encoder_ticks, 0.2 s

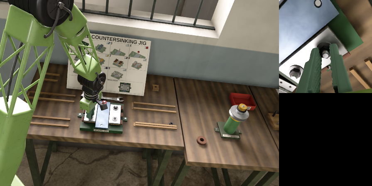R joints -11 22 136 0 22 83, 565 96 42, 0 0 -100, -95 -32 0, 16. Torso joints 539. Base. Camera 17 -529 1003, 60 42 -68, 67 -73 15
1925,2295,3598,2045,2300,2988,16,539,0,0,2048

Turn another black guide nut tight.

1925,2295,3598,2047,2300,3222,0,539,0,0,2048
